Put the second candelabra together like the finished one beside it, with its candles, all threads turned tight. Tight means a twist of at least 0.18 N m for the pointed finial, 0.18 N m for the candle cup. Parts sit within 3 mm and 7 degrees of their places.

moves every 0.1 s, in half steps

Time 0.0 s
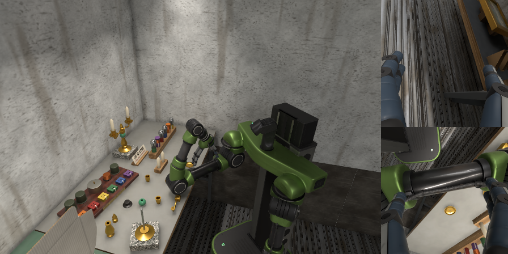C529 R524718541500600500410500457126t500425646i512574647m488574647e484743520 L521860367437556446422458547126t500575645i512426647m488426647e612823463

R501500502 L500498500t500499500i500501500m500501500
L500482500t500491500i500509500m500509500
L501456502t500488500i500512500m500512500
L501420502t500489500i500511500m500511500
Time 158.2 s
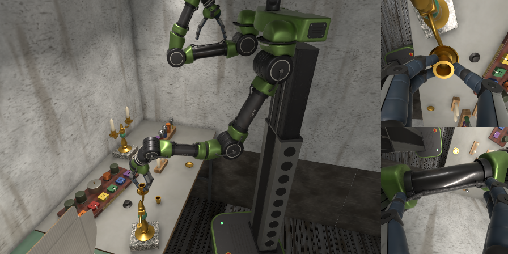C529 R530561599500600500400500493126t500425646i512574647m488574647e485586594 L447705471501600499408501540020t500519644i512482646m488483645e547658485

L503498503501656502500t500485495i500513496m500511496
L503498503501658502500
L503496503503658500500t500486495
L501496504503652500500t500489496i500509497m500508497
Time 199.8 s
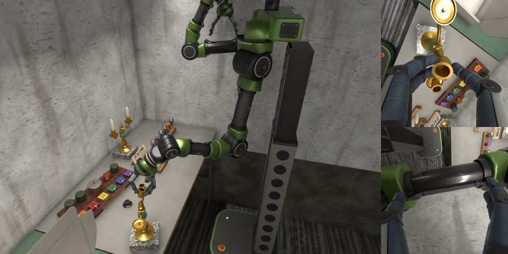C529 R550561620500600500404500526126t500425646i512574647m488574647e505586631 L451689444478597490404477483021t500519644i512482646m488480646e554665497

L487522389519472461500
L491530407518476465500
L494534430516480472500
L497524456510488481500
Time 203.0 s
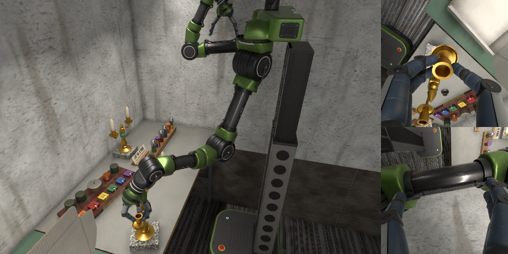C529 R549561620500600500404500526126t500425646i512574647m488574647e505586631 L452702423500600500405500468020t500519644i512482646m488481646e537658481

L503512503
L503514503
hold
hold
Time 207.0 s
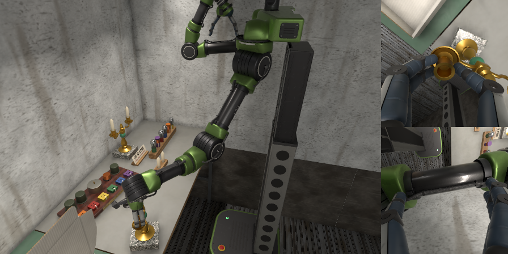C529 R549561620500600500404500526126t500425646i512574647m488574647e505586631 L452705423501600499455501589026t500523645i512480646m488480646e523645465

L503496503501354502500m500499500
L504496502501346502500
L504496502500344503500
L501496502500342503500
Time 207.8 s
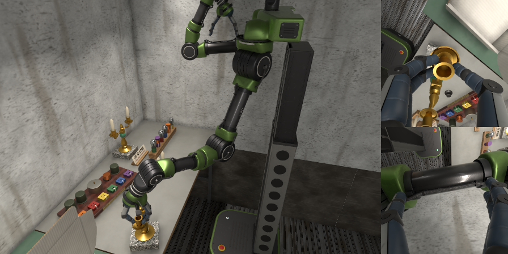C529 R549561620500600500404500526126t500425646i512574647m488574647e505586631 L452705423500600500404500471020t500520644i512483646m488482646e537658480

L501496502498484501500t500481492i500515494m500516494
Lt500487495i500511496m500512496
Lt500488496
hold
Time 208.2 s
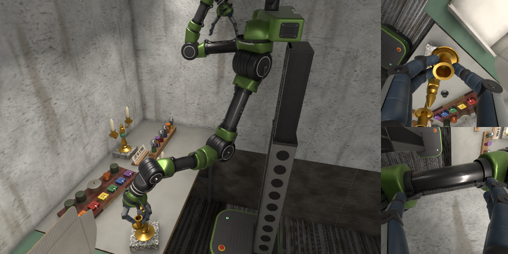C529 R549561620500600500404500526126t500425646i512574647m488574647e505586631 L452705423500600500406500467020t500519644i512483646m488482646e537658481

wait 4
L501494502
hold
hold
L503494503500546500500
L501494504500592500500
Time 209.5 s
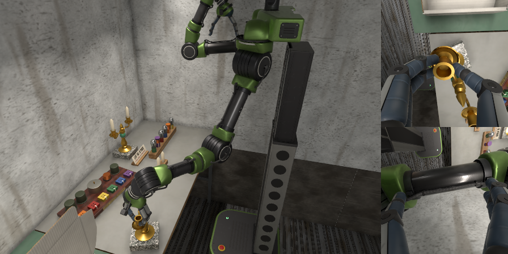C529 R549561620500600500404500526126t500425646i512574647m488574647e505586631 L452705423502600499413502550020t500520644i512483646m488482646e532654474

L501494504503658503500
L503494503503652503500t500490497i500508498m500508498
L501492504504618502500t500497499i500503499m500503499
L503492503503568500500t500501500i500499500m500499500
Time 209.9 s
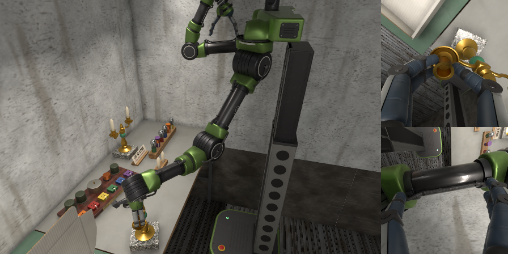C529 R549561620500600500404500526126t500425646i512574647m488574647e505586631 L452705424500600500470500595021t500520644i512482646m488481646e523645465

L503494503500492500500t500502500i500498500m500498500
L501496502500424500500t500502500i500498500
L503496500500378500500
L504496502501354502500
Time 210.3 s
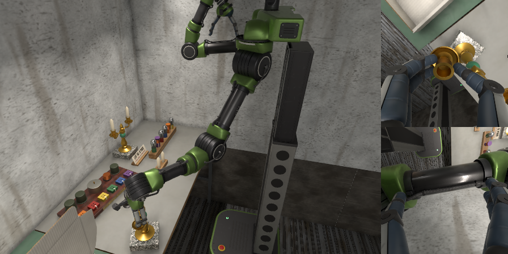C529 R550561620500600500404500526126t500425646i512574647m488574647e505586631 L451704423501600499440501580026t500522644i512480646m488479646e525647467

L504496502501346502500
L503498503500342503500
L501498502500342503500
L501496502498348504500t500502501i500502500m500502500
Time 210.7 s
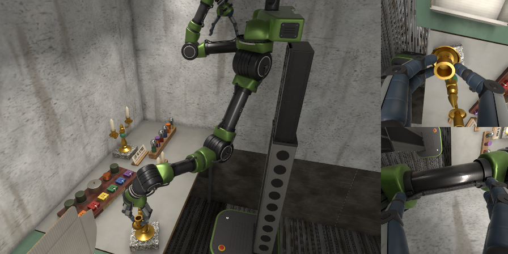C529 R550561620500600500404500526126t500425646i512574647m488574647e505586631 L452705423502600500400502510026t500523644i512480646m488479646e534655476

L498494501498384504500t500495499i500505499m500505499
L498494501498434504500t500485495i500512496m500512496
L500496503500510503500t500475489i500519493m500519493
L501498502500576500500t500479491m500518493
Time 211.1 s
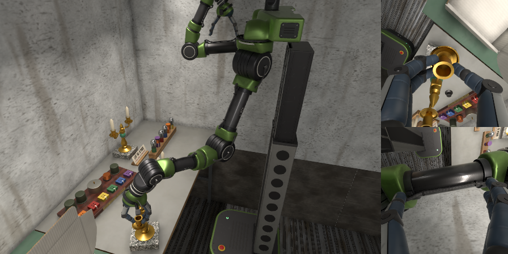C529 R549561620500600500404500526126t500425646i512574647m488574647e505586631 L452704423501600500402501479019t500519643i512483646m488483646e537658480

L503496503500622500500t500481492
L503496503501646502500t500483493i500516494m500515494
L501496504503656503500t500484494i500514495m500514495
L501496504503658503500t500485494i500513495m500513495
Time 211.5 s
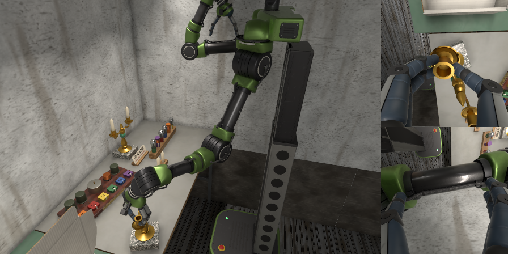C529 R549561620500600500404500526126t500425646i512574647m488574647e505586631 L452705423502600499413502550019t500519644i512483646m488483646e532654474

L501496504503660503500t500486495m500513496
L501496504503652503500t500489497i500510497m500510497
L501494504504618502500t500496499i500503499m500503499
L501494504503568500500t500501500i500499500m500499500
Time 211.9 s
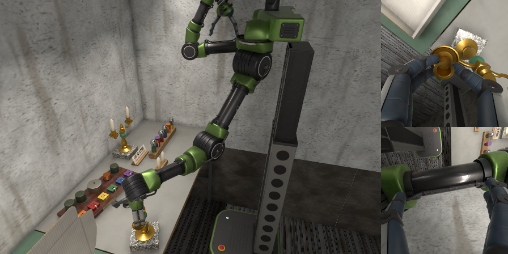C529 R550561620500600500404500526126t500425646i512574647m488574647e505586631 L452704424500600499470501595021t500520644i512482646m488482646e523645465

L503496503503492500500t500502500i500498500m500498500
L501496502500426500500i500498500m500498500
L503498500500378500500
L504496502500354500500
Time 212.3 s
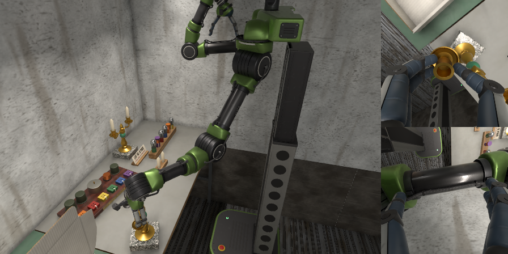C529 R549561620500600500404500526126t500425646i512574647m488574647e505586631 L451704423501600499440501580026t500522644i512480646m488479646e525647467

L504496502501344502500
L503496503500342503500
L501496502500342503500
L501496502498350504500t500503501i500502500m500502500
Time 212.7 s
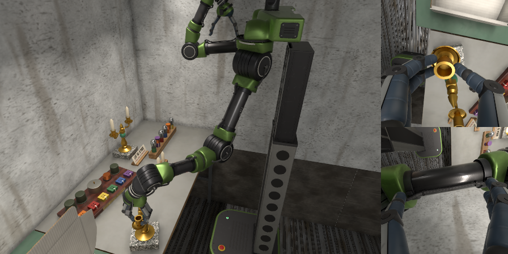C529 R550561620500600500404500526126t500425646i512574647m488574647e505586631 L452704423502600500400502509026t500523644i512480646m488479646e534655476

L498496501499384506500t500495499i500504499m500504499
L498496501499426506500t500485495i500512496m500512496
L500496503498462504500t500474489i500519493m500519493
L501496502t500479491i500518493
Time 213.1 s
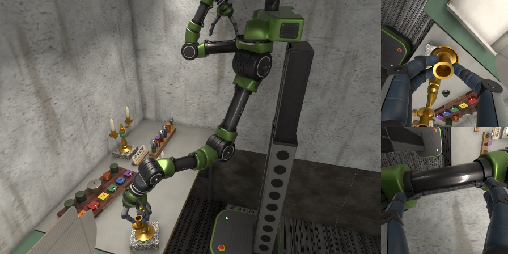C529 R549561620500600500404500526126t500425646i512574647m488574647e505586631 L452704423500600500405500468019t500519643i512483645m488482645e537658481

Li500518493
Lt500482493i500517494m500517494
L503496503500500500500t500484494i500515495m500516495
Lm500515495
L501496502500508500500t500485494i500514495m500514495
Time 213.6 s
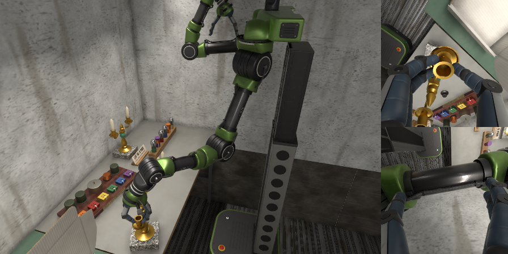C529 R550561620500600500404500526126t500425646i512574647m488574647e505586631 L452704423500600500406500467020t500519644i512483646m488482646e537658481

L501496502500546500500t500486495i500513496m500513496
L503498503500592500500t500487496i500512496m500512496
L501498504500628500500
L501498504501648502500t500488496i500511496m500511496
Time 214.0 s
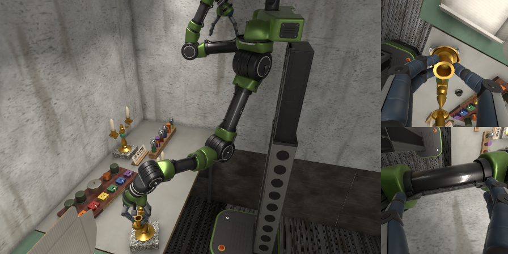C529 R550561620500600500404500526126t500425646i512574647m488574647e505586631 L452704423501600500400501502020t500520644i512483646m488483646e535657478

L501498504501656502500t500488496i500510497m500509497
L501496504503658503500t500489496i500509497
L501496504503658503500t500490497m500508497
L501496504504652502500t500493498i500507498m500506498
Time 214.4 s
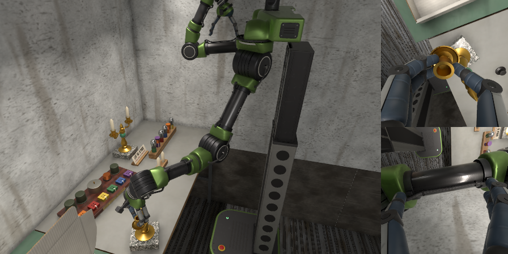C529 R550561620500600500404500526126t500425646i512574647m488574647e505586631 L452704423501600499433501574020t500520644i512483646m488482646e528650469

L501496504503618500500t500497499i500502499m500502499
L501496504503568500500t500501500i500499500m500499500
L503496503501492502500t500502500i500498500m500499500
L501498502500424500500t500503500i500498500m500498500
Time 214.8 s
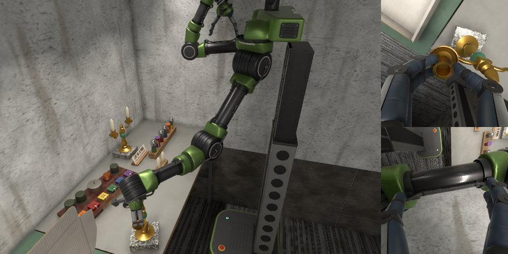C529 R549561620500600500404500526126t500425646i512574647m488574647e505586631 L452704424500600500473500596024t500521644i512481646m488480646e521644464

L503498500500376500500
L503496500500354500500t500501500
L504496502500346503500t500499500
L503496500500344503500t500499500i500497500m500498500
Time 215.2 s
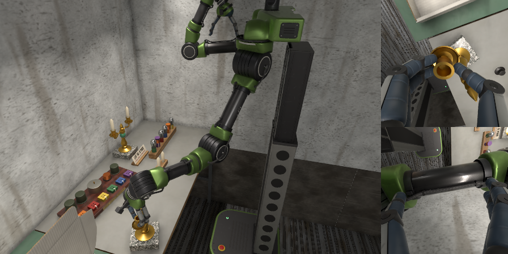C529 R550561620500600500404500526126t500425646i512574647m488574647e505586631 L452704423502600500418501558027t500523644i512480646m488479646e530652471

L501496502500342503500t500501501
L501496502498348504500t500502501i500503500m500503500
L500496503498384504500t500495499i500506499m500505499
L498496501498434504500t500484494i500514496m500513496
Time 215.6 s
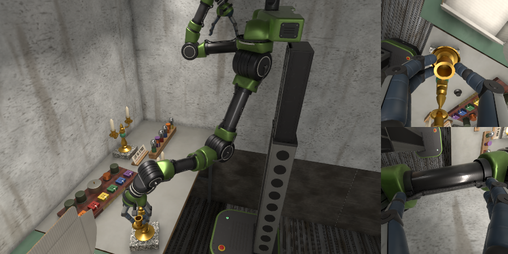C529 R550561620500600500404500526126t500425646i512574647m488574647e505586631 L452704423501600500401502483026t500523645i512480646m488480646e536657480

L500496503500510503500t500474488i500520492m500520492
L501496502500576503500t500480492i500516494m500515495
L503496503500622500500t500482493i500516494m500515495
L503494503501646502500t500483493m500514495
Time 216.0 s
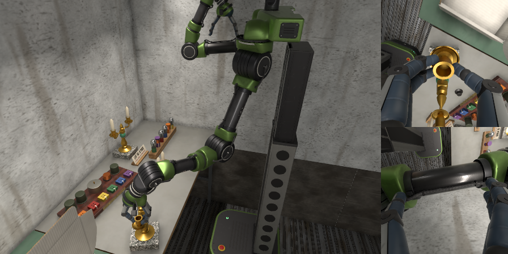C529 R549561620500600500404500526126t500425646i512574647m488574647e505586631 L452705423501600500400501502020t500519644i512483646m488483645e535657478

L503494503501656502500t500483494i500514495m500513496
L503494503503658503500t500484494
L501494504503660503500i500513495m500512496
L501494504503654503500t500488496i500510497m500509497
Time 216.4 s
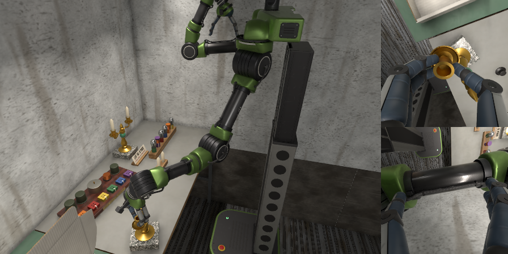C529 R550561620500600500404500526126t500425646i512574647m488574647e505586631 L452705424501600499432502574020t500519644i512483646m488483646e528650469

L501494504504618502500t500496499i500503499m500503499
L501494504504570502500t500501500i500499500m500499500
L501496502503494500500t500502500i500498500m500498500
L501496502500426500500t500502500i500498500m500498500
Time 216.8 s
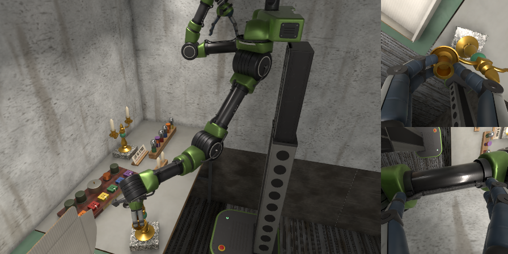C529 R549561620500600500404500526126t500425646i512574647m488574647e505586631 L452704424500600500473500596024t500522644i512481646m488481646e522644464

L503496500500378500500
L504496502501354502500
L504496502501346502500
L503496503500344503500
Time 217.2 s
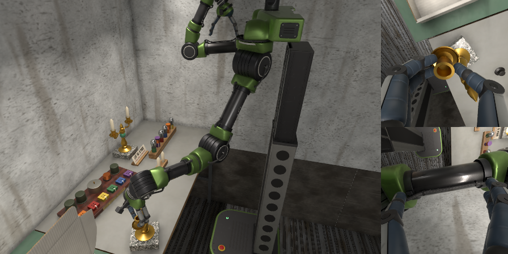C529 R550561620500600500404500526126t500425646i512574647m488574647e505586631 L452704423501600499418501558026t500523644i512480646m488479646e530652471

L503496503500342503500
L501496502498350504500t500502501i500502501m500502501
L500496503499384506500t500496499i500504499m500504499
L498496501499426506500t500485495i500512496m500511496
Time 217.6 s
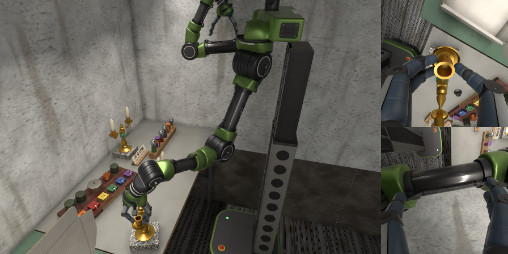C529 R549561620500600500404500526126t500425646i512574647m488574647e505586631 L452704423501600500401501483026t500523645i512481646m488481646e536657480

L500496503500462503500t500475489i500519492m500519492
Lt500478491m500518493
Lt500481492
Lt500482493i500516494m500517494
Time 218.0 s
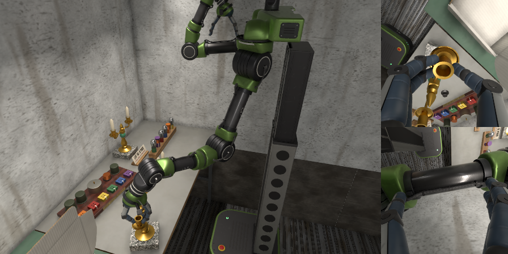C529 R549561620500600500404500526126t500425646i512574647m488574647e505586631 L452704423500600500406500467019t500519643i512483645m488482645e537658481

Lt500483493m500516494
Lm500515495
L501496502498508501500t500484494i500515495
L503496503500546500500i500514495m500514495
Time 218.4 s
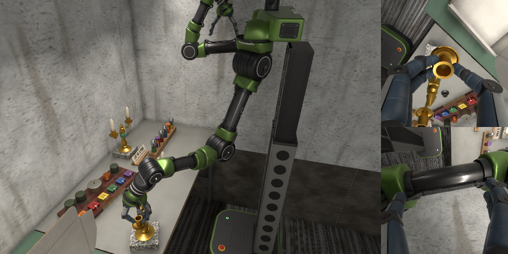C529 R550561620500600500404500526126t500425646i512574647m488574647e505586631 L452704423500600500405500469020t500519643i512483646m488482646e537658481

L503496503500592500500t500485494
L503496503500628500500
L503496503501648502500t500485494i500513495m500513495
L501496504503656503500
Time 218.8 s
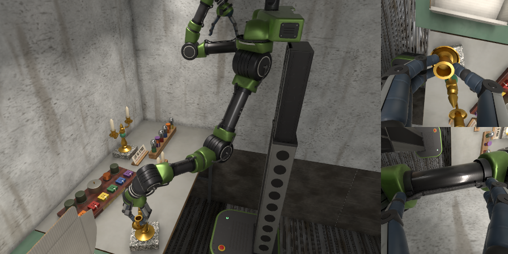C529 R549561620500600500404500526126t500425646i512574647m488574647e505586631 L452705423502600499405502531020t500520644i512483646m488483645e534655476

L501496504503658503500
L501496504503658503500
L501496504503652503500t500489496i500509497m500509497
L501494504503618503500t500496499i500503499m500503499
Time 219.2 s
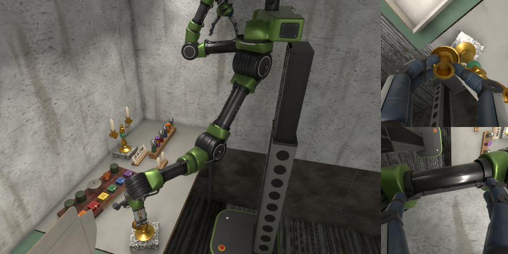C529 R550561620500600500404500526126t500425646i512574647m488574647e505586631 L452705424500600499458501591020t500520644i512483646m488482646e525647467

L501494504503568500500t500501500i500499500m500499500
L501496502501492502500t500502500i500498500m500498500
L501496502500424500500t500502500
L503498500500376500500
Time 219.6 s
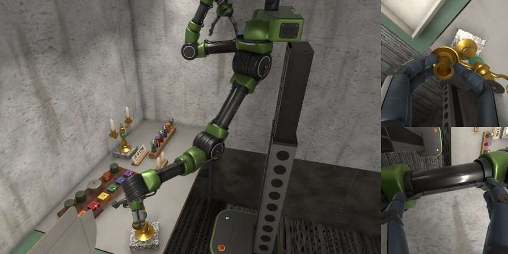C529 R549561620500600500404500526126t500425646i512574647m488574647e505586631 L451704423500600499456501590025t500522644i512481646m488479646e523645465

L504496502500360500500
L503496503501376502500
L501496502501404504500
L501496502500428503500t500499500
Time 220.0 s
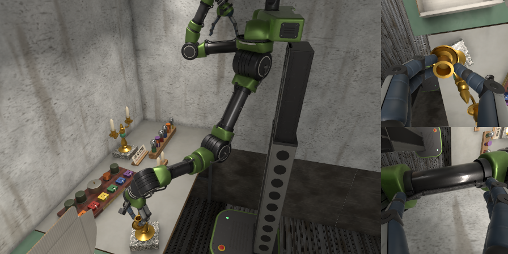C529 R550561620500600500404500526126t500425646i512574647m488574647e505586631 L451704423500600500411500546026t500522644i512480646m488479646e531653472

L501498502500440503500
L501498502498446501500
L503498503500442500500t500499500
L504496502500418500500
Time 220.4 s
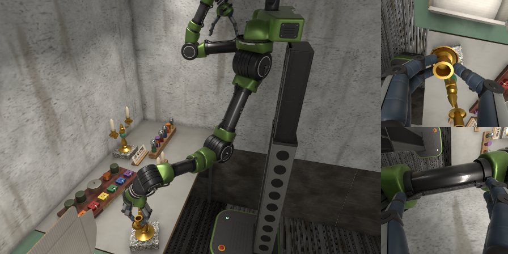C529 R549561620500600500404500526126t500425646i512574647m488574647e505586631 L451704423500600500401500517025t500521644i512480646m488479646e534656476

L504496502500394500500t500499502i500498501m500499501
L503498500498404501500m500498501
L501498502498440501500t500497499i500503499m500503499
L501498502498510501500t500486494i500513496m500512496
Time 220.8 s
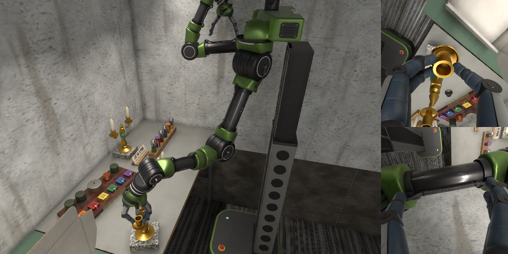C529 R549561620500600500404500526126t500425646i512574647m488574647e505586631 L451704423500600500404500473024t500520645i512480646m488480646e536658480

L501498502500576500500t500478489i500519493m500519493
L503498500500622500500t500484493i500514495m500512496
L501496502501646502500t500484493i500515495m500512496
L503496503501656504500t500483493m500513496
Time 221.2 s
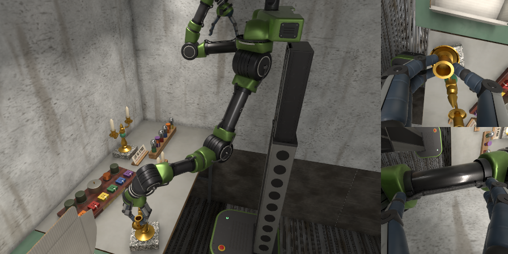C529 R549561620500600500404500526126t500425646i512574647m488574647e505586631 L452705424502600500405502530020t500519644i512482646m488483645e534655476

L501496502503660503500m500512496
L501496502503662503500
L501494502503654503500t500488496i500511497m500509498
L501494502504620502500t500496499i500504499m500503499
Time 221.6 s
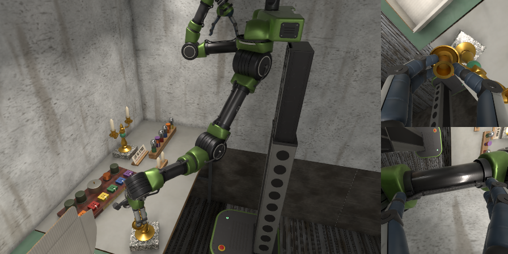C529 R550561620500600500404500526126t500425646i512574647m488574647e505586631 L452705424501600498457502590020t500519644i512482646m488483645e525648467

L500494503504570502500t500501500i500499500m500499500
L500496503503494500500t500502500i500498500m500498500
L501496502501432502500i500498500m500498500
L501496502501410502500
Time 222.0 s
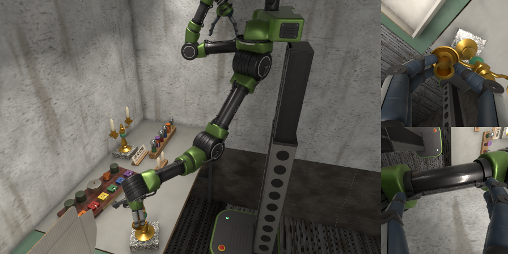C529 R549561620500600500404500526126t500425646i512574647m488574647e505586631 L451704423500600499456501590025t500522644i512480646m488480646e523645465

L503496503501416502500
L503496503501432502500
L503496503501442502500
L501498502500446500500t500499499m500501499
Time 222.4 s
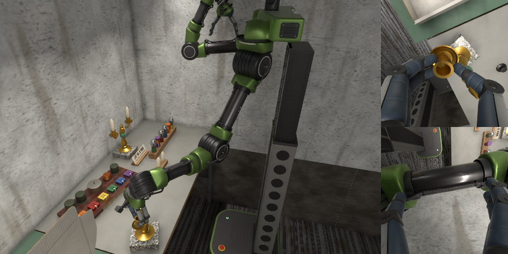C529 R550561620500600500404500526126t500425646i512574647m488574647e505586631 L452704424500600500426500568026t500522644i512479646m488479646e528650469

L503498500500442500500
L503498500500416500500t500499500
L503498500498386501500m500501500
L504498502498362501500
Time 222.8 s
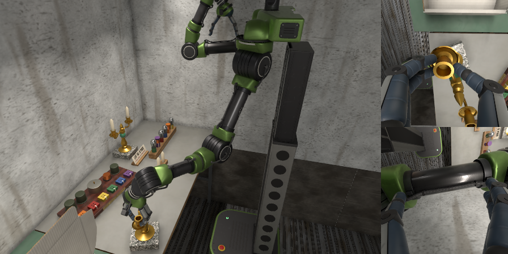C529 R549561620500600500404500526126t500425646i512574647m488574647e505586631 L452704423501600500404501528025t500522644i512479646m488479645e533654474

L503496500498356501500t500503501i500502500m500497501
L501496502498386504500t500492498i500507498m500505499
L500494500498426504500t500481493i500516495m500514496
Lt500472487i500521491m500521492
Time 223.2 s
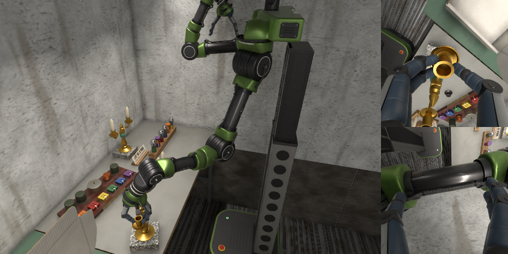C529 R549561620500600500404500526126t500425646i512574647m488574647e505586631 L452704423500600500404500471020t500519644i512482646m488482645e537658480

L501496502t500476489m500517494
Lt500481492i500517494m500515495
Lt500487495i500513496m500511497
Lt500488496i500512496m500510497
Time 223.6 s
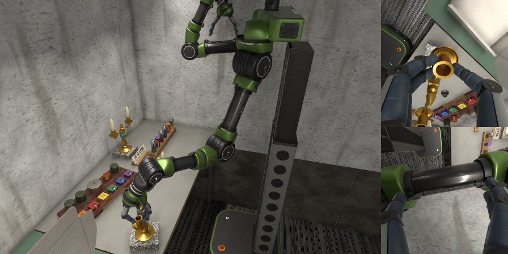C529 R550561620500600500404500526126t500425646i512574647m488574647e505586631 L452704423500600500405500468020t500519644i512482646m488482645e537658481

Lt500488496i500512496
L501496502500506500500t500489496i500511496m500509497
L503498503500546500500i500511497m500508498
L503498503500590500500t500490497i500510497
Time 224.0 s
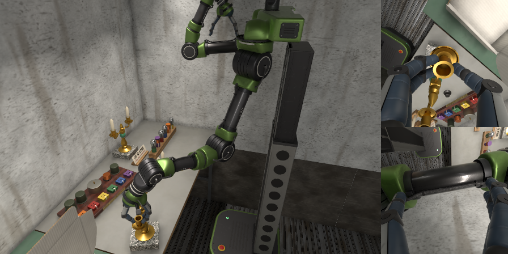C529 R550561620500600500404500526126t500425646i512574647m488574647e505586631 L452704423501600500403501477020t500519644i512482646m488482645e537658481

L503498503500628500500
L503498503501648502500m500507498
L501498504501656502500t500488496m500508498
L501496504503658503500t500490497i500509497m500506498
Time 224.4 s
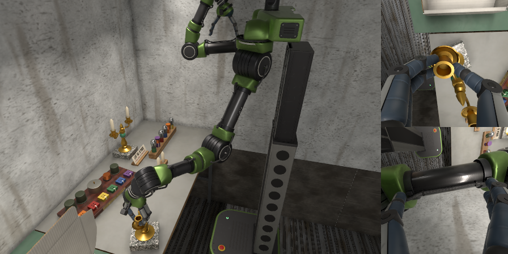C529 R549561620500600500404500526126t500425646i512574647m488574647e505586631 L452704423502600499413502550020t500520644i512482646m488482646e532654474

L501496504503658503500t500488496i500510497m500507498
L503496503503652503500t500491497i500508497m500506498
L503496503504618502500t500497499i500503499m500502499
L501496504503568500500t500501500i500499500m500499500
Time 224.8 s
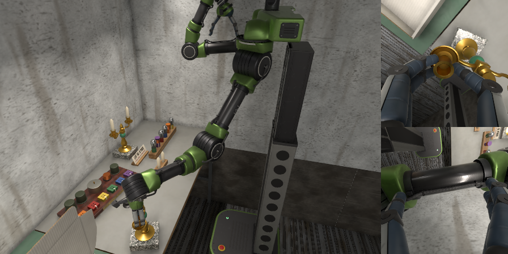C529 R550561620500600500404500526126t500425646i512574647m488574647e505586631 L452704424500600500470500595022t500520644i512482646m488481646e523645465

L501496502501492502500t500502500i500498500m500498500
L501498502500424500500t500503500i500498500m500498500
L503498500500376500500t500502500
L503496500500354500500t500501500
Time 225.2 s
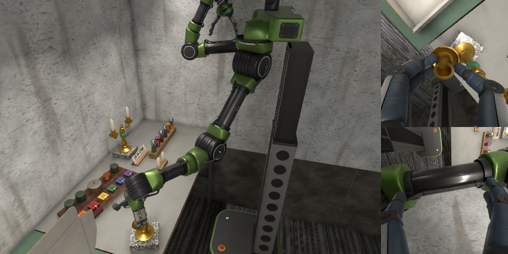C529 R549561620500600500404500526126t500425646i512574647m488574647e505586631 L452705423501600499439501580027t500523644i512480646m488479646e525647467

L503496503500346503500i500497500m500499500
L501496502500344503500
L501496502500342503500t500501500m500498500
L501496502500350503500t500498501i500504501m500502501
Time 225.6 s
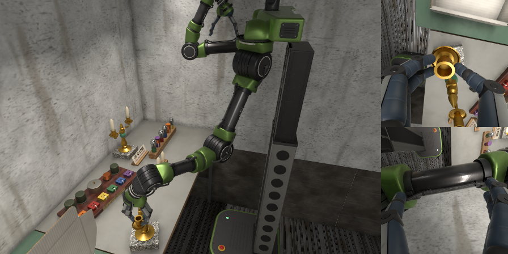C529 R550561620500600500404500526126t500425646i512574647m488574647e505586631 L452704423502600500400502510029t500524644i512477646m488478646e534655476

L500496503498384504500t500497501i500504501m500503501
L500496503498432504500i500504500
L500496503500508503500t500496499i500503499m500503499
L501496502500576503500t500491496i500507497m500507497
